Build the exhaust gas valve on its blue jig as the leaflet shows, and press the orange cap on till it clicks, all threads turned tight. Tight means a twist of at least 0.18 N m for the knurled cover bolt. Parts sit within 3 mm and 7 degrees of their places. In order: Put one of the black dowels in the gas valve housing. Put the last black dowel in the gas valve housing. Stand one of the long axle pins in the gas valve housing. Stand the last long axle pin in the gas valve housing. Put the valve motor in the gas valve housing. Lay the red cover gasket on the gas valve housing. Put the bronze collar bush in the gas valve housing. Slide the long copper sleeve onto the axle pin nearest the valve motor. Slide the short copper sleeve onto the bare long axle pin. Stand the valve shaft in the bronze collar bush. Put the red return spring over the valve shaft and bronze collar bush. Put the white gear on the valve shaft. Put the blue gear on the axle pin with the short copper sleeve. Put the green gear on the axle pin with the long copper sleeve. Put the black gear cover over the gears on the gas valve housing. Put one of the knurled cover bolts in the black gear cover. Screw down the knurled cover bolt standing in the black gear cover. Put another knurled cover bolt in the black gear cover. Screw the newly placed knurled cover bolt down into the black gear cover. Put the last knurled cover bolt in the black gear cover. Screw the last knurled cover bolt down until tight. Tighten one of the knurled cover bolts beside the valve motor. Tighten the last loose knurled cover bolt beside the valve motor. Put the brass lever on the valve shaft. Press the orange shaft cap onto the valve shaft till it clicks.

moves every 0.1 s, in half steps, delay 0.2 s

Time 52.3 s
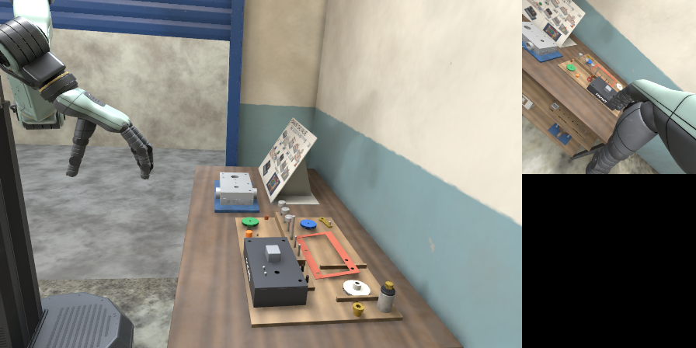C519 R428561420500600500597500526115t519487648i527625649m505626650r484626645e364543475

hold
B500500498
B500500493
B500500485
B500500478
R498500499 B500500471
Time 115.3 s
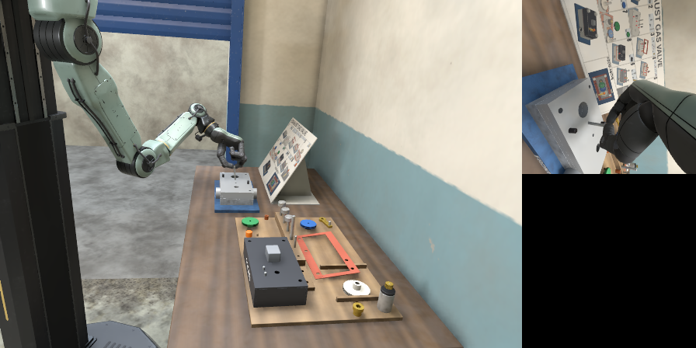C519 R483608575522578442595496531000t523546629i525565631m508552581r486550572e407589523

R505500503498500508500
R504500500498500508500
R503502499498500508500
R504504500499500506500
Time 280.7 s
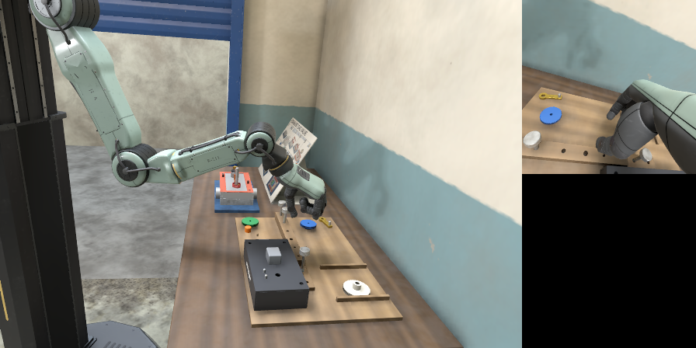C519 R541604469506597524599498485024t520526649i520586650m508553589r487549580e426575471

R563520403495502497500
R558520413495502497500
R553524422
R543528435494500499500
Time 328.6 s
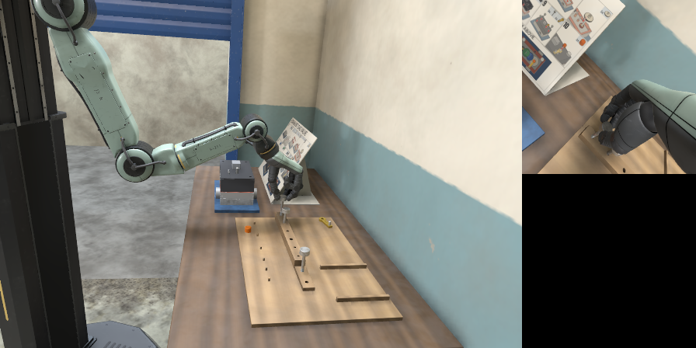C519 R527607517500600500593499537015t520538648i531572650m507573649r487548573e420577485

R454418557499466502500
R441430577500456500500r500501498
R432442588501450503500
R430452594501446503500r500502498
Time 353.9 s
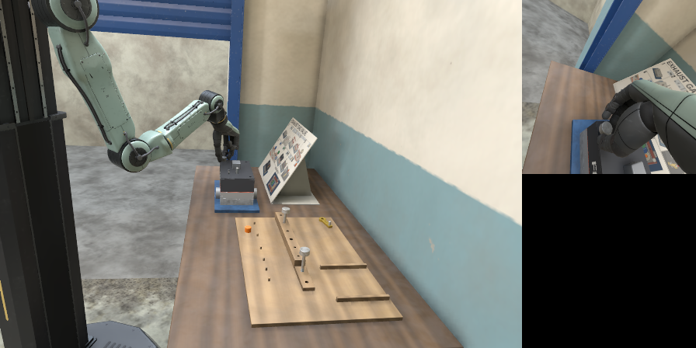C519 R470601591501600500538500593030t519532648i531580650m508581650r487548579e408577504

R500500500501422503500
R500500500499418502500
R502500501499416502500
R503498499499414502500
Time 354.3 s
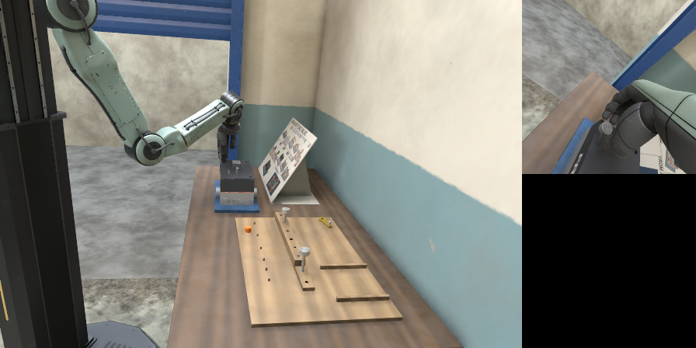C519 R470601591501600500480500598030t519532648i531580650m508581650r487548580e419573508

R501498498501438503500
R500496500501474503500
hold
hold
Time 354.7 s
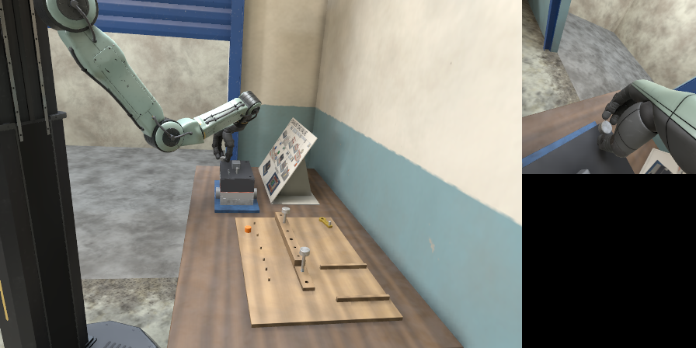C519 R471601592500600501435500576030t519532648i531580650m508581650r487548580e430564517

R499500497497502501500m500499500
Rt500504500i500496500m500496500
Ri500495500m500495500
R498500499500502500500t500504500i500495500m500495500
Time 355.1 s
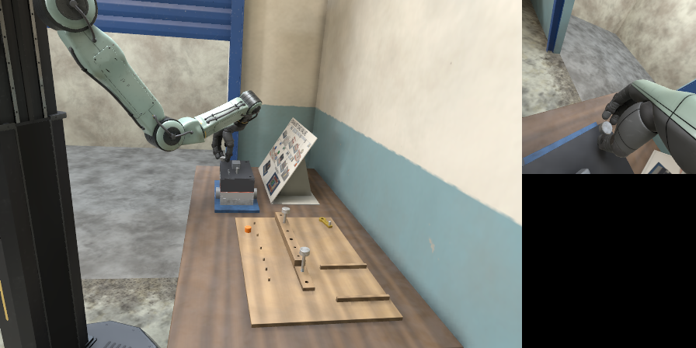C519 R470601591500600500434500575029t519532648i531580650m508580650r487548580e431563517

R498500499t500504500i500495500m500495500
R500500500500502500500t500504500i500495500m500495500
R500500500500504500500t500499500i500495500m499500500
R500500500500510500500t500503499i500499499m500498499
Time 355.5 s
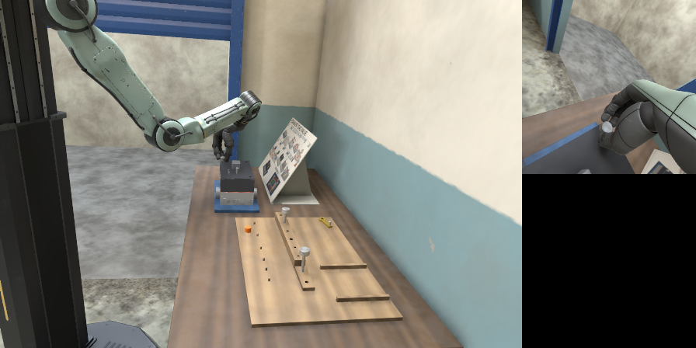C519 R470601591500600500435500576019t519536649i531574650m508574650r487548580e431564517

R500502500500540500500t501510498i499497499m500495498r500500498
R500502500500572500500t502514496i499495498m500494497r500500496
R498500499501584498500t502514496i499494498
R498500499501584498500t502514496i499493498m499494498r500500496
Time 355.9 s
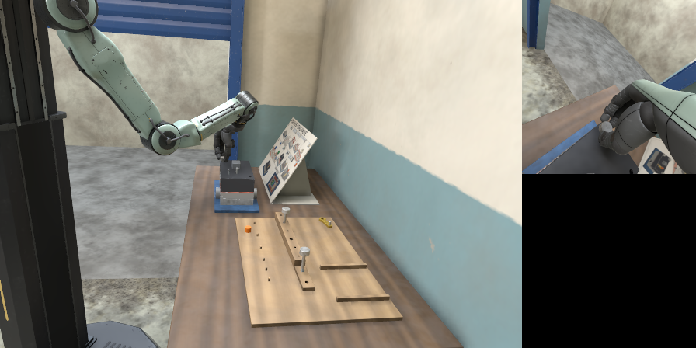C519 R471601591500600499453501588017t519537649i531572650m508573650r487548579e428566515

R498500499501582498500t502516495i499492497m499492497r500500497
R500500500501576498500r500500497
R500500500501574498500t503515496r500501497
R499500502500574500500r500501497
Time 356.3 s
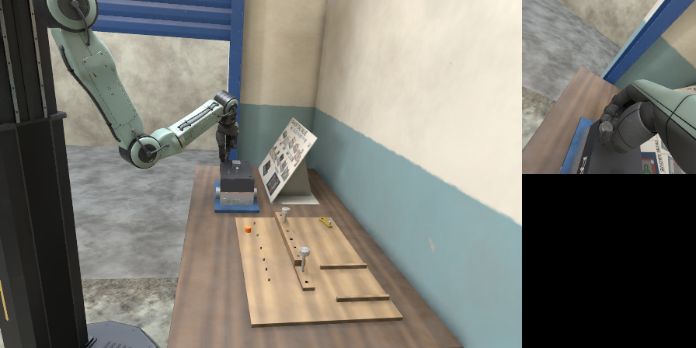C519 R470601591500600499514501599015t518538648i531572650m508573650r487548574e415575506

R499500502498570499500
R497500501499570497500r500501497
R498500499499572497500
R500500500500572500500
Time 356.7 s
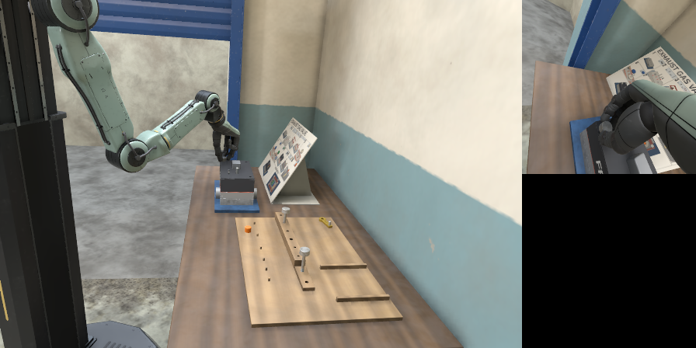C519 R470601591499600499563501577015t519538648i531572649m508572649r487549570e407578504

R500500500500572500500m500493497r500502499
R499500502498574499500
R499500502498576499500
R499500502498578499500
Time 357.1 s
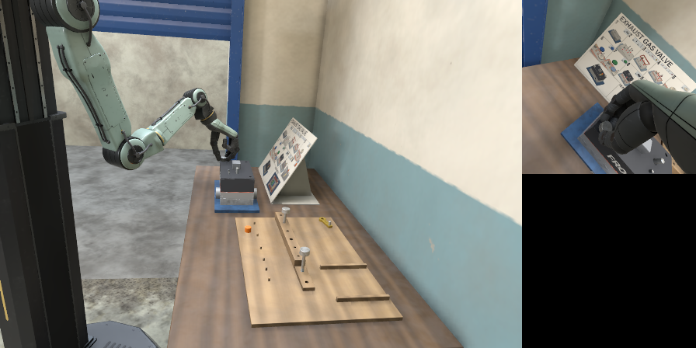C519 R470601591499600501595500533015t519538648i531572650m508572649r486551568e403577507

R500500500498582499500
R500500500497582501500
R500500500497558501500
R500498500497524501500
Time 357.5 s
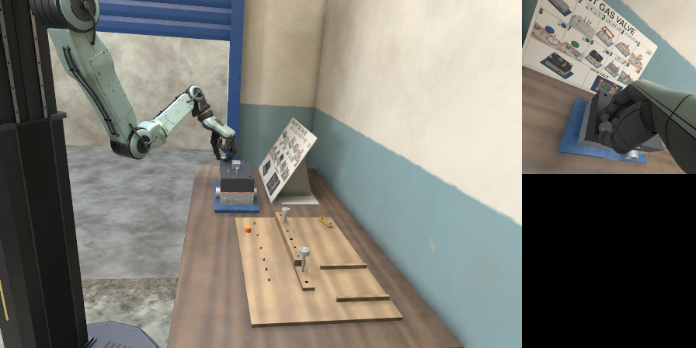C519 R470601591500600501596500473015t519538648i532572650m508572649r486552568e405573519

hold
hold
R500500500t502510497i498495498m500496498
R500500500500498500500t500502500i500499500m500499500
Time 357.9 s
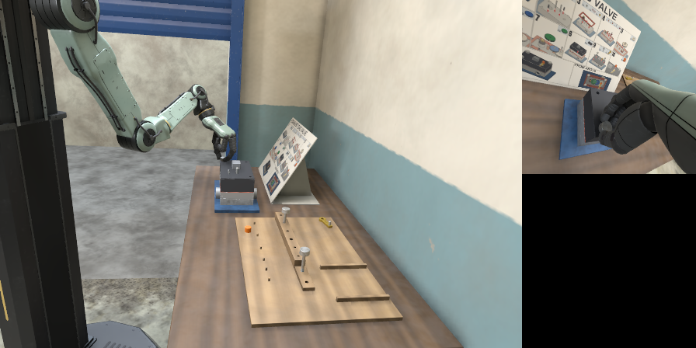C519 R470601591500600500590500455015t519538648i532572650m508572649r486552568e407569526

R500500500500494500500t500499500i500501500m500501500
R500500500500486500500
R500500500500460500500t500499500i500501500m500501500
R500500500500432500500i500501500m500501500
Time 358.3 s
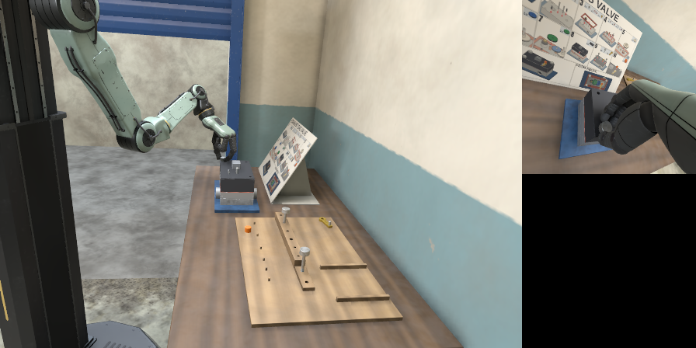C519 R470601591500600500591500459018t519536649i532574650m508573650r486552568e407569526

R499500497500420500500t500497500i500504500m500504500
R499500497502420501500t500495500i500506500m500507500r500498504
R500500500502422501500t500496500r500499506
R500500500503424499500t500499500i499503500r500499506
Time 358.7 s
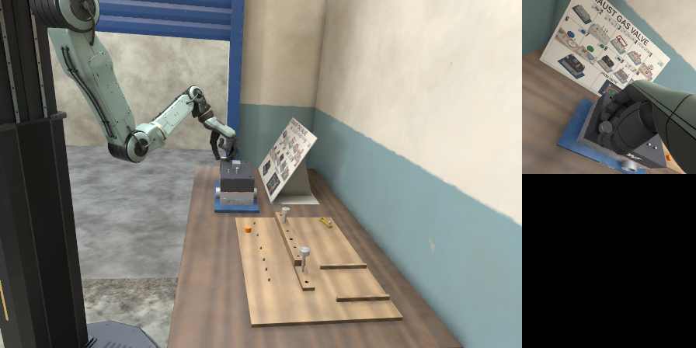C519 R470601591500600499600500508023t519534649i531576650m508576650r487552568e404574516

R501500498503426499500r500499506
R501500498502428501500r500498505
R501500498502430501500r500498504
R502500501502430501500r500499503
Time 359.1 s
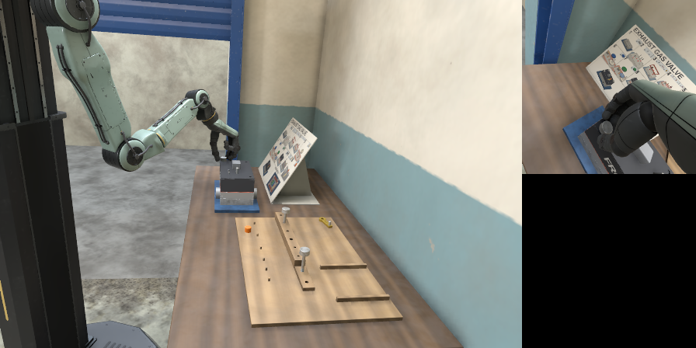C519 R470601591500600499580500560030t519532649i531580650m508581650r487550576e403578506

R502500501502430501500
R500498500501430503500
R501500498501428503500
R503500499501426503500
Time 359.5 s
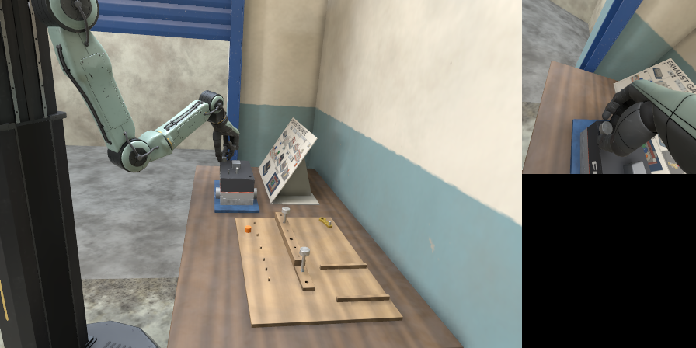C519 R470601591501600499538500593030t519532649i530580650m508581650r487548580e408577504

R501500498499422502500
R500500500499418502500
R500500500501416503500
R500498500501416503500
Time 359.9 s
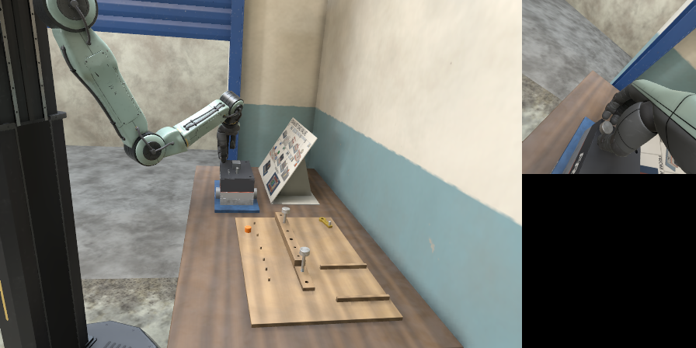C519 R470601591501600499481501598030t519532649i530580650m508581650r487548580e418573508

R500496500499440502500
R500496500499474502500
R500498500499494502500
R499500497
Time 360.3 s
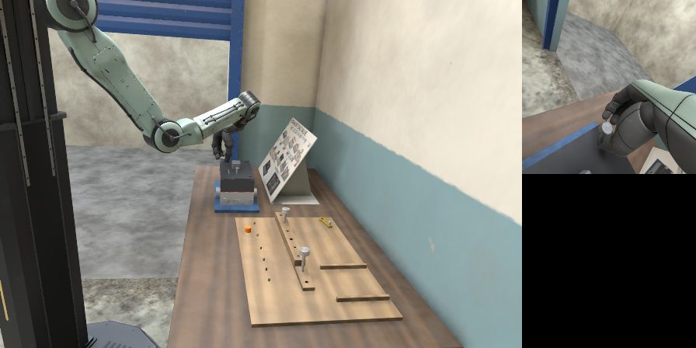C519 R470601591501600500436500576030t519532649i530580650m508581650r487548580e430564516

Rt500501500m500499500
Rt500504500i500497500m500496500
Rt500505500i500496500m500495500
R500500500500502500500t500505500i500496500m500495500
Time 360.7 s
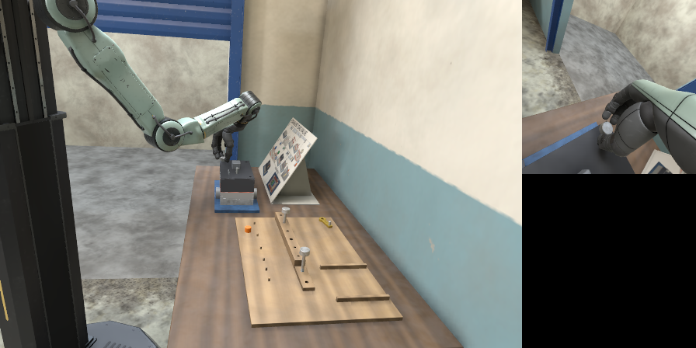C519 R470601591500600500435500576029t519532649i530580650m508581650r487548580e431564517

Rt500499500i500496500m500495500
R500500500500502500500t500499500i500496500m500495500
Ri500496500m500495500
R500500500500502500500i500496500m500500499
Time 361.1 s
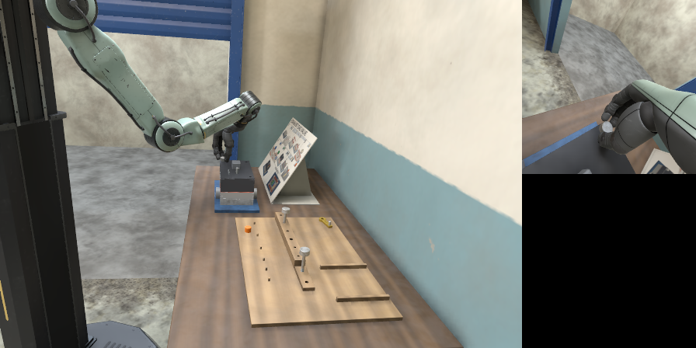C519 R470601591500600500436500577021t519535649i531575650m508574650r487548580e431564517

R501500498500506500500i500495500m500501499
R501500498500530500500t501507499i500499500m500497499r500500499
R501500498498564499500t501512497i499496498m500493498r500500497
R501500498500582500500t502517495i498493497m500491497r500500496
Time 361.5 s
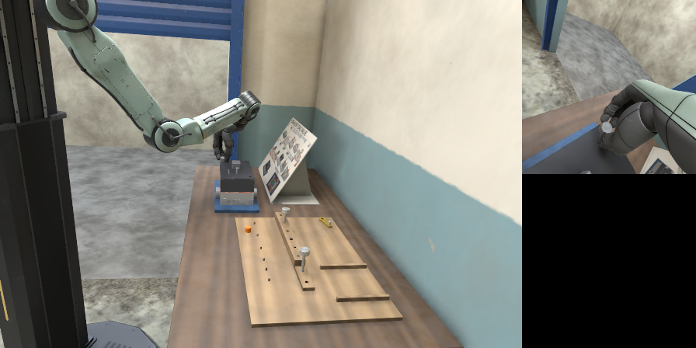C519 R470601591500600500440500580020t519534649i531572651m508574650r487548580e430564516

R498500499501584498500i498492497m500491497r500500496
R498500499501582498500r500500496
R500500500501578498500m499491496r500500497
R500500500501576498500r500501497
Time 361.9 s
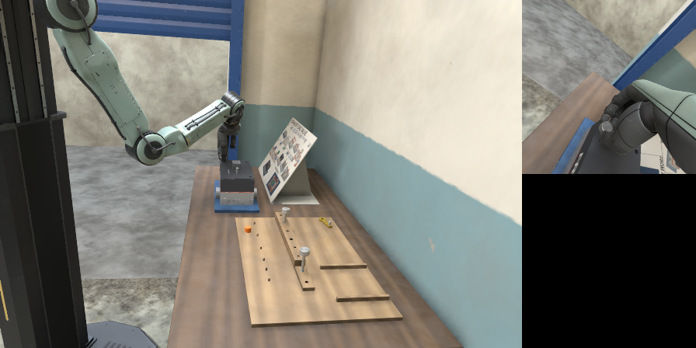C519 R470601591500600499495501600016t519538648i531572650m508572650r487548575e419573508

R498500499500574500500r500501497
R498500499498570499500
R500500500499570497500t501514496r500501497
R500500500499570497500
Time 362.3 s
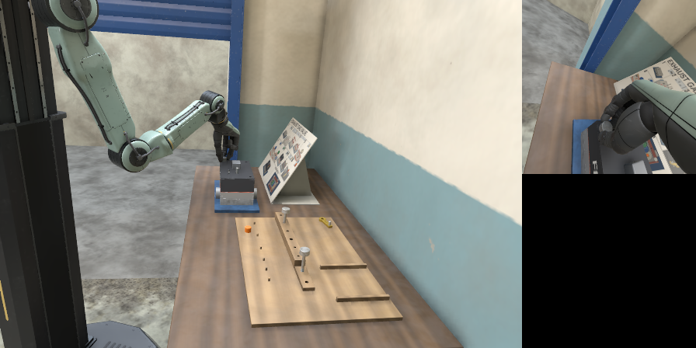C519 R470601591499600500550501587015t519538648i530572650m507572650r487549571e408577504

R500500500498570499500
R500500500500572500500r500502498
R500500500500574500500
R498500499498576499500
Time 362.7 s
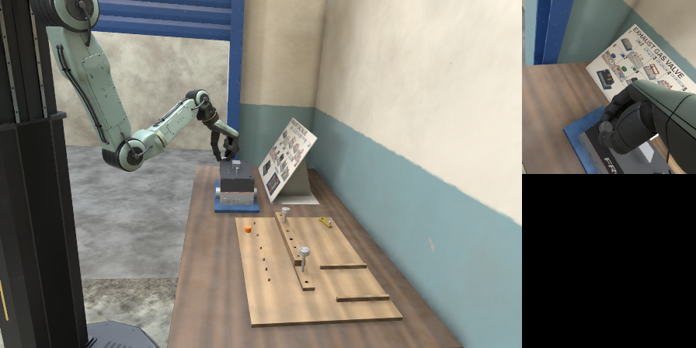C519 R470601591500600500587501549015t519537648i530572650m507572649r487550569e404578506

R500500500498578499500
R500500500498580499500
R500500500498582499500
R501498498497566501500
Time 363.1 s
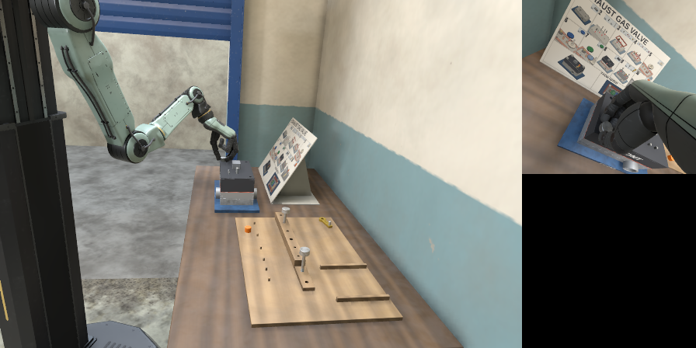C519 R470601591500600500600500492015t519537648i530572650m507572649r487552567e404575515

R499498497499534502500
hold
R499498497500500500500t500512497i499494498m500493497
Rt500514496i499493498m500492497
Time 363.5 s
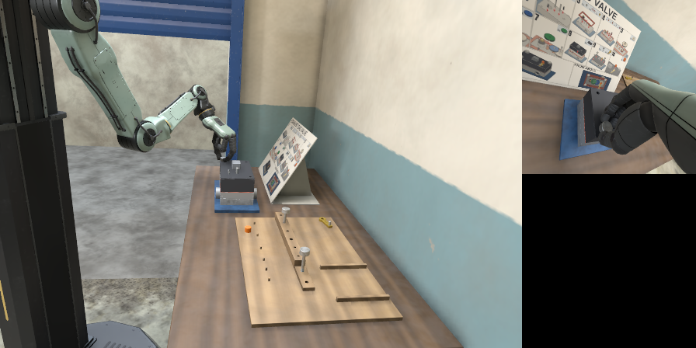C519 R470601591500600500589500454015t519537648i530572650m507571649r487552567e407569526

Rt500508498i499496499m500496498
R500500500500498500500t500501500i500499500m500499500
R500500500500494500500t500499500i500501500m500501500
R498500499500492500500
R500500500500476500500t500499500i500501500m500501500
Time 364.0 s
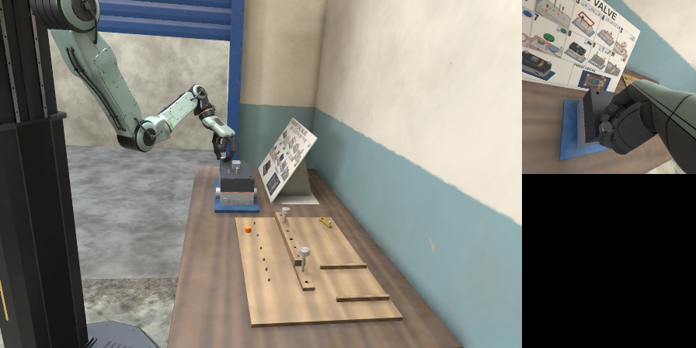C519 R471601591500600500589500455017t520536649i531573650m507572650r487552567e407569526

R500500500500446500500i499501500m500501500
R500500500502424501500t500496500i499504500m500505500
R499500497502420501500t500495500i500506500m500508500r500498505
R501498498500420500500t500497500m500508500r500496508
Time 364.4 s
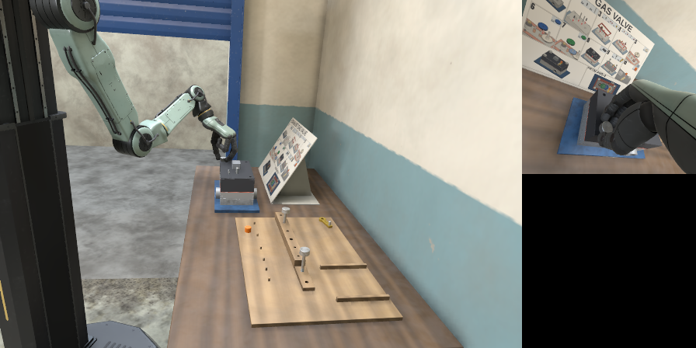C519 R470601591500600499598500482021t520535649i530575650m507574650r487552567e405572521

R500500500500422500500m501503500r500498509
R500500500502426501500t500501500r500499507
R500500500503428502500
R500500500503428499500r500500502
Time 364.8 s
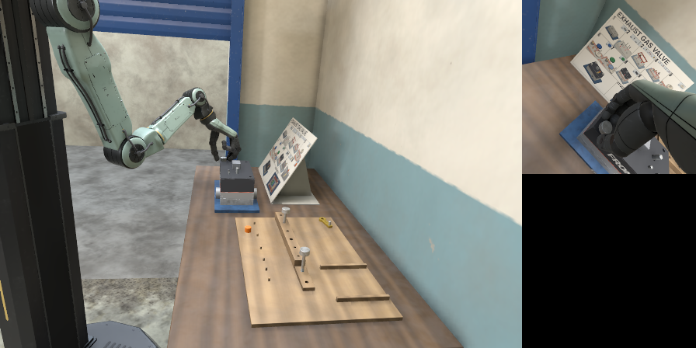C519 R470601591500600498591501541031t520531649i531580650m508581650r487549576e403577509

R501498498503430499500r500500501
R502498501502430501500r500500501
R502500501501428503500
R502500501501428503500
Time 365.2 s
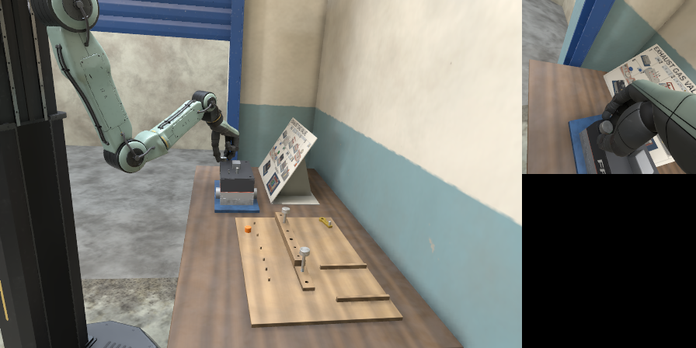C519 R470601591501600499557501582030t520532649i531580650m508581650r487549579e405578504

R501500498501428503500
R501498498501426503500
R503498499501422503500
R502498501501418503500
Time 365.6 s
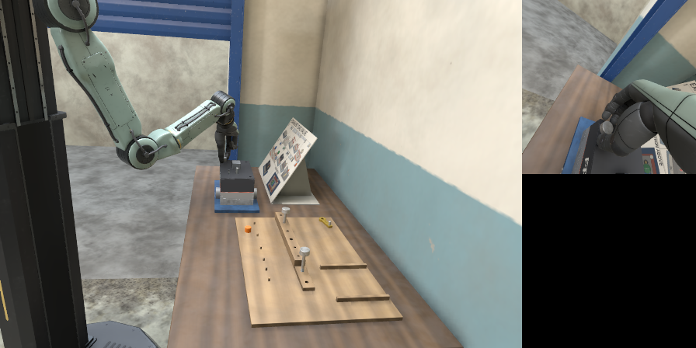C519 R470601591500600499506501600030t520532649i531580650m508581650r487548580e414575506

R502498501501414503500
R502498501499420502500
R500498500499452502500
hold
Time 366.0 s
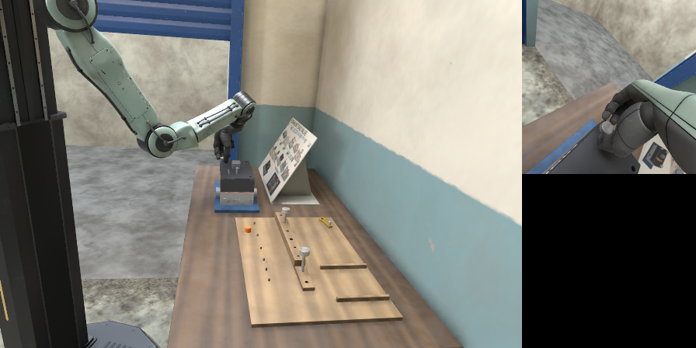C519 R471601591500600500446500584030t520532649i531580650m508581650r487548580e426568513

R499498497
R501498498500500500500
hold
hold
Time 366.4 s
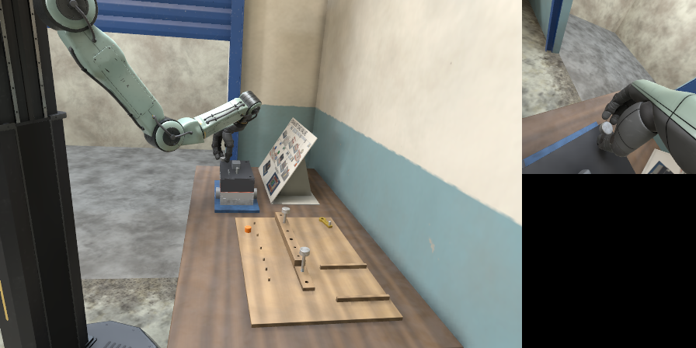C519 R470601591500600499435500576030t520532649i531580650m508581650r487548580e431564517

hold
Ri500499500
Rt500504500i500495500m500496500
R498500499500502500500t500505500i500494500m500495500
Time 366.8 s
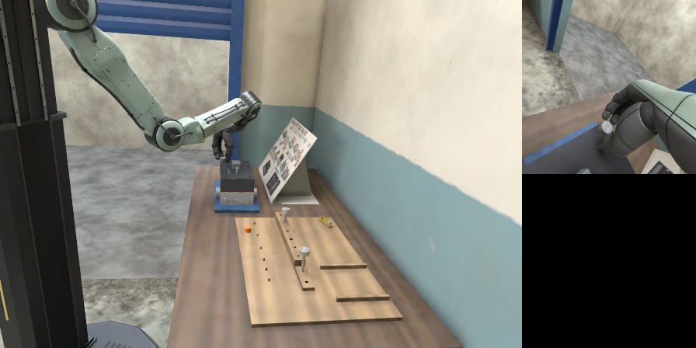C519 R471601591500600499435500576030t520532649i531580650m508581650r487548580e431564517

Rt500505500i500494500m500495500
Rt500504500i500494500m500495500
R500500500500502500500t500499500i500494500m500495500
Ri500499500m500498500
